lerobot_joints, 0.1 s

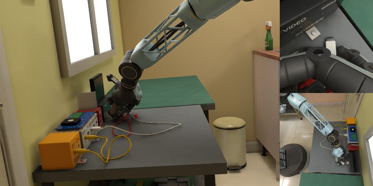R joints -18 95 -61 75 51 26 118, 821 -380 816, 10 -65 -75, -85 -44 27, 18, tips 0 -12 165, 30 -54 60, 0 29 179, -30 -55 59. Torso joints 678. Camera 1006 782 1126, -22 -96 -20, -97 24 -10
{"j1.pos": -18.0, "j2.pos": 95.4, "j3.pos": -60.8, "j4.pos": 74.9, "j5.pos": 50.9, "j6.pos": 26.2, "j7.pos": 117.5, "grip.pos": 12, "thumb_x.pos": 0.0, "thumb_y.pos": -12.3, "thumb_z.pos": 165.5, "index_x.pos": 30.3, "index_y.pos": -53.6, "index_z.pos": 60.3, "middle_x.pos": 0.0, "middle_y.pos": 29.4, "middle_z.pos": 178.5, "ring_x.pos": -30.3, "ring_y.pos": -54.8, "ring_z.pos": 58.6, "t1.pos": 677.9}

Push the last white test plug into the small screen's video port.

{"j1.pos": -18.0, "j2.pos": 95.6, "j3.pos": -60.8, "j4.pos": 74.8, "j5.pos": 50.9, "j6.pos": 26.2, "j7.pos": 117.6, "grip.pos": 11, "thumb_x.pos": 0.0, "thumb_y.pos": -12.4, "thumb_z.pos": 163.0, "index_x.pos": 30.3, "index_y.pos": -52.6, "index_z.pos": 60.2, "middle_x.pos": 0.0, "middle_y.pos": 29.5, "middle_z.pos": 178.7, "ring_x.pos": -30.3, "ring_y.pos": -54.5, "ring_z.pos": 57.6, "t1.pos": 677.9}
